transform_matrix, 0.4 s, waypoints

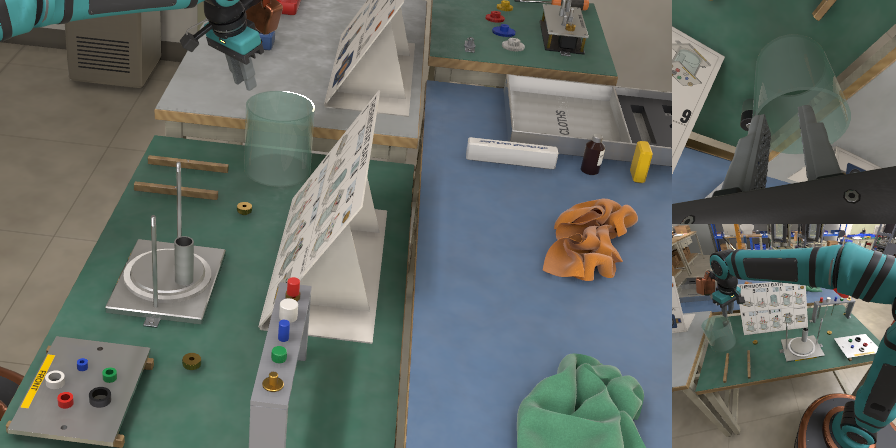R 659 341 1001, 27 16 -95, -51 86 -1, 24. Camera 334 -1427 1841, 24 80 -54, 97 -24 7
matrix: -0.815 -0.512 0.273 0.659 -0.487 0.859 0.157 0.341 -0.315 -0.005 -0.949 1.001; gripper: 0.024

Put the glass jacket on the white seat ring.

matrix: -0.796 -0.531 0.290 0.712 -0.498 0.847 0.183 0.459 -0.343 0.001 -0.939 0.953
